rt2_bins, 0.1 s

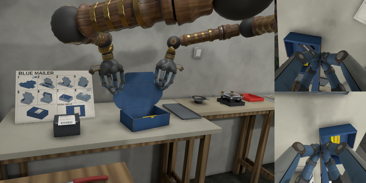R 784 -106 188, 0 24 -97, -58 79 19, 4, tips 0 -11 178, 12 0 178, 1 12 178, -11 0 178. L 785 205 189, 0 -24 -97, 58 79 -19, 4, tips 0 12 178, 12 0 179, 1 -12 178, -11 1 178. Base. Camera -192 643 457, 84 -49 -24, -50 -87 5

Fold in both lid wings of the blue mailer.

0 125 128 128 127 127 112 255 128 128 128 128 128 128 128 128 128 128 128 128 125 127 128 128 128 144 255 128 128 128 128 128 128 128 128 128 128 128 128 128 128 128
